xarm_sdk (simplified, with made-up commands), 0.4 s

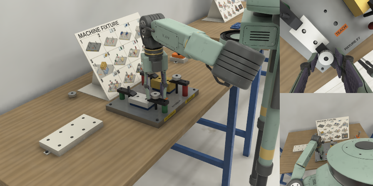R 494 107 90, 0 0 -100, -87 -50 0, 41. Base. Camera 193 1017 581, 33 -83 -45, -94 -34 -6
arm.set_servo_cartesian([493.8, 106.9, 90.3, 179.9, 0.1, -59.9])
arm.set_gripper_position(294)
base.move(0.0, 0.0, 0.0)

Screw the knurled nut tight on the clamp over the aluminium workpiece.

arm.set_servo_cartesian([493.7, 106.8, 90.5, 180.0, 0.0, -7.4])
base.move(0.2, -0.1, 0.0)
